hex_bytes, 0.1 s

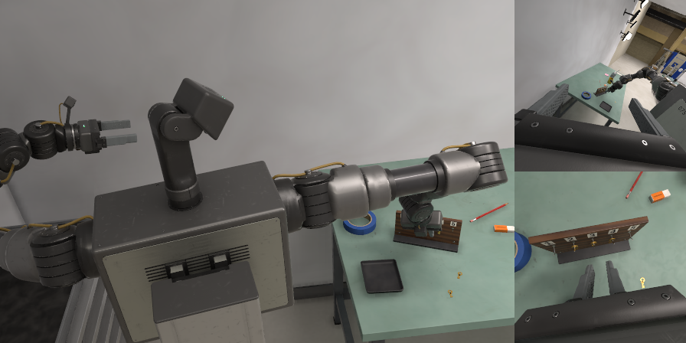R 406 1115 1205, 30 87 39, 92 -16 -36, 22. L -394 642 1151, 93 17 34, 37 -16 -92, 110. Camera 1212, -6 57 82, 99 10 0

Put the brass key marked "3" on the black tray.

8417F585F800800800CC18008017FF800800800000
